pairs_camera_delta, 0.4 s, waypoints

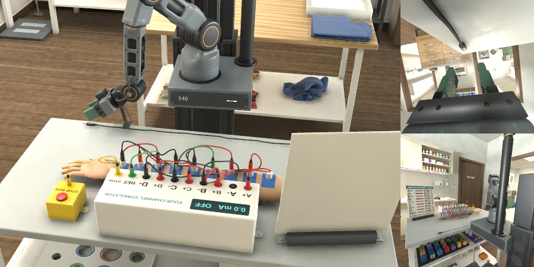R -381 -79 1905, -83 37 41, -17 54 -82, 44. Base. Camera 1035, 0 -84 -54

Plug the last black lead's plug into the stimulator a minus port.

position x=-2 y=+34 z=+23 rotation rx=+0.0 ry=-0.4 rz=-0.2 grip=-26 | base forward=+0 left=+0 turn_left=+0.0
